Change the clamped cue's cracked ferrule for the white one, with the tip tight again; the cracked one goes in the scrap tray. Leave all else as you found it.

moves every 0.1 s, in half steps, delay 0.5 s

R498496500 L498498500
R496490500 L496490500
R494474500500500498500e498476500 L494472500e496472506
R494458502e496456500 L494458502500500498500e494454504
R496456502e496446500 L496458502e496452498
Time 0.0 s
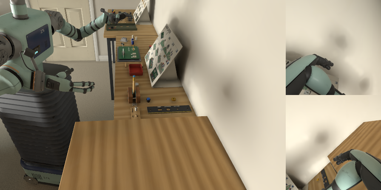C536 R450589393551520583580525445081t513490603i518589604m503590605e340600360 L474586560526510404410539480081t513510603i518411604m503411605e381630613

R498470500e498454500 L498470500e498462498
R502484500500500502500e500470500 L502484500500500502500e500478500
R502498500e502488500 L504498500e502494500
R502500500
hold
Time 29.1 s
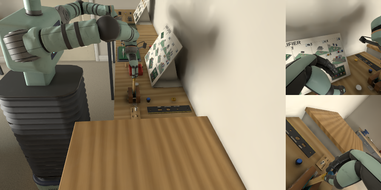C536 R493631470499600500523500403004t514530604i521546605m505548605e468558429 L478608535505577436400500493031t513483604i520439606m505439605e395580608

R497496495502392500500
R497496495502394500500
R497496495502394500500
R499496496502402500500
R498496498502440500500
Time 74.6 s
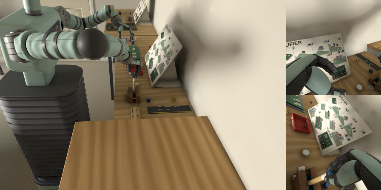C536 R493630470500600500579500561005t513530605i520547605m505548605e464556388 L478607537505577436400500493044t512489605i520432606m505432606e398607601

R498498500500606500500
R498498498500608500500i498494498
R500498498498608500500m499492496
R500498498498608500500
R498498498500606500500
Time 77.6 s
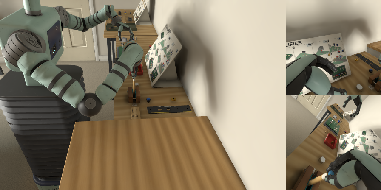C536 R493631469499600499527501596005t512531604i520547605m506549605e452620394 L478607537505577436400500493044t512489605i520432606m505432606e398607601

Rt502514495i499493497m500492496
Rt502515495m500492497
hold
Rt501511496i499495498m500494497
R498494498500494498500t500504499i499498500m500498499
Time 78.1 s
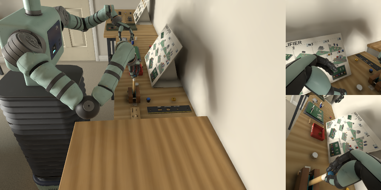C536 R493630470499600500551500586005t512530604i520547605m505549605e451621393 L478607537505577436400500493044t512489605i520432606m505432606e398607601

R498496498500486498500t500499500i500501500m500501500
R498496498500476500500t500499500i500501500m500501500
R498498498500462500500t500498499i500502499m500502499
R498498498500434500500t500498499m500502499
R498498498500408502500t500497500i500503500m500504500
R500498498500396500500m500503500
R500498498500394500500i500503500
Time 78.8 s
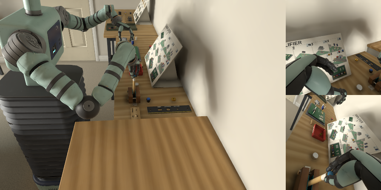C536 R493630470500600500547500588007t513529605i520548606m505549606e451621393 L478607537505577436400500493044t512489605i520432606m505432606e398607601

R498496500500394500500
R498494500500394500500i500502500
R498496500502394500500
R498496500502394500500
R498496500500394498500
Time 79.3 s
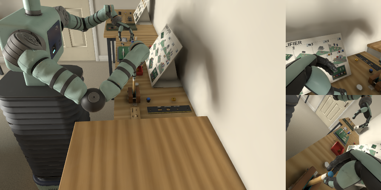C536 R493630470500600500479500598014t513526604i520551605m505553605e458611394 L478607537505577436400500493044t512489605i520432606m505432606e398607601

R498496500500392498500
R496496499500392498500
R496496497500394498500
R498498498500394498500e491456555
R496498497500392500500
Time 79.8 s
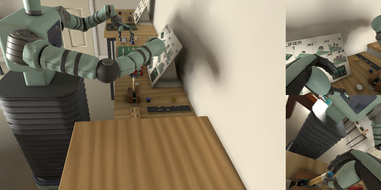C536 R493630470499600500406499533016t513525605i520553605m505554605e469587410 L478607537505577436400500493044t512489605i520432606m505432606e398607601

R496498497500392500500
R496498497500394500500
R496498497500396500500
R496498497500394500500e499470478
R496496497500394500500
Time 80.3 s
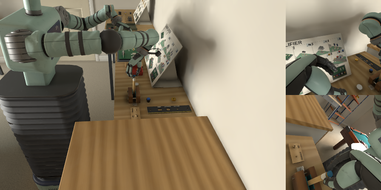C536 R493630470500600500422500437016t513525605i520553605m505554605e470569430 L478607537505577436400500493044t512489605i520432606m505432606e398607601

R498496498500396500500
R498498498500396500500
R496498497502396500500
R496496497502396500500e498488423
R496496497500396500500
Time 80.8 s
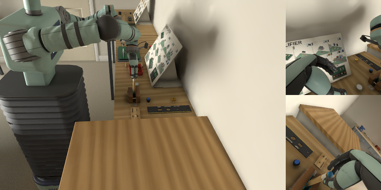C536 R493630470500600500515500401016t513525605i520553605m505554605e468557429 L478607537505577436400500493044t512489605i520432606m505432606e398607601

R498498498502396500500
R499498496502396502500
R499498496502396502500
R501498496502404500500
R503496496502440498500
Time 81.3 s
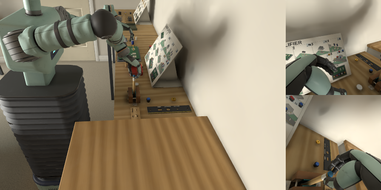C536 R493630470500600500592500461016t513525605i520553605m505554605e468550414 L478607537505577436400500493044t512489605i520432606m505432606e398607601

R502496498
hold
hold
hold
hold
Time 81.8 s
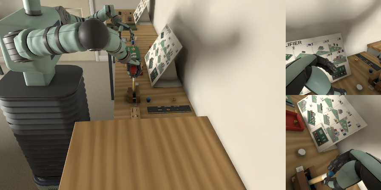C536 R492630470500600499583500556016t513525605i520553605m505554605e464551391 L478607537505577436400500493044t512489605i520432606m505432606e398607601

R498498498500502500500t500506500i500496500m500496500
R498498498500506500500
R498498498500508500500i500496500m500496500
R498498498500508500500t500501500i500496500m500495500
R498498498500520500500i500496500
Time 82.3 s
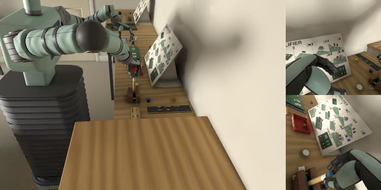C536 R493630470500600500578500563016t513525605i520553605m505554605e463551390 L478607537505577436400500493044t512489605i520432606m505432606e398607601

R498498500500538500500t500504499i499499500m500500499
R498498500500566500500t501510497i499498499m500498498
R498498500500592500500t502516495i498495498m500495497
R498498500500604500500t503516494i498494497m500494497
R500496500500606498500t503516494i498493497m500494497
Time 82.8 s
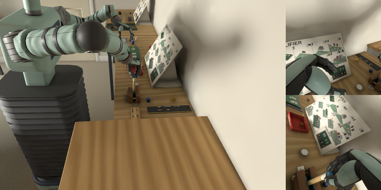C536 R493630470500600500582500557008t512529605i521549605m505549606e463551390 L478607537505577436400500493044t512489605i520432606m505432606e398607601

R500496500498608498500
R500496498498608500500
R500496498500606500500m499494498
R500496498500606500500
R501496496500606500500
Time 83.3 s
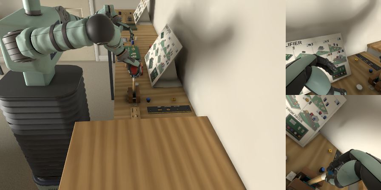C536 R493630470499600500599501484005t512531604i520549605m505548604e467551405 L478607537505577436400500493044t512489605i520432606m505432606e398607601

R499498496500608500500e502540539
R498498498500606500500
R499496496500606500500
R499496496500606500500
R499498496500606500500
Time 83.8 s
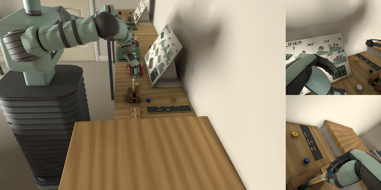C536 R493630470500600500537500407005t511531604i520548605m505548605e468554426 L478607537505577436400500493044t512489605i520432606m505432606e398607601

R497498495500604500500e508554475
R497498495500604500500
R497498495500606500500
R496498497500606498500
R496498497500604498500
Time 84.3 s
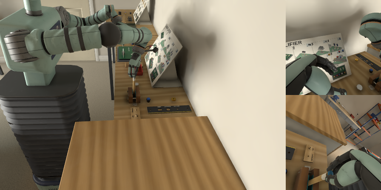C536 R493630470500600500439500420004t511531604i520549605m505548605e469564432 L478607537505577436400500493044t512489605i520432606m505432606e398607601

R496498497502606500500e482586420
R496498497502606500500
R496498497500606498500
R494498497500608498500e457592441
R496496499502608498500
